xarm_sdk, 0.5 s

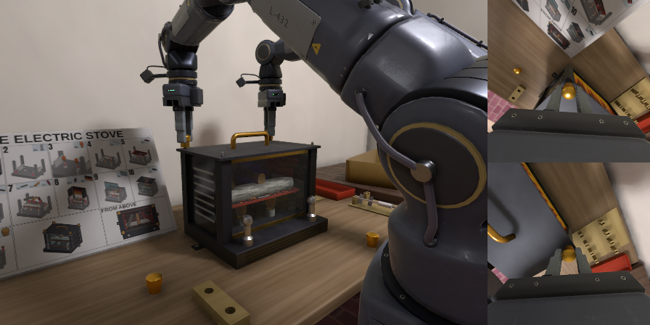R 623 -111 249, 0 0 -100, 88 -47 0, 26. L 625 171 249, 0 0 -100, 61 -79 0, 26. Base. Camera -1 492 311, 77 -62 -18, -63 -78 -1
right.set_servo_cartesian([623.5, -110.5, 249.1, 179.9, 0.0, 62.2])
right.set_gripper_position(203)
left.set_servo_cartesian([625.2, 171.1, 249.3, 180.0, 0.2, 37.7])
left.set_gripper_position(203)
base.move(0.0, 0.0, 0.0)

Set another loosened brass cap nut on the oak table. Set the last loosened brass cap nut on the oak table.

right.set_servo_cartesian([624.0, -111.6, 251.5, 180.2, -0.1, 97.5])
right.set_gripper_position(2)
left.set_servo_cartesian([625.7, 171.6, 252.6, 180.1, 0.3, 73.0])
left.set_gripper_position(2)
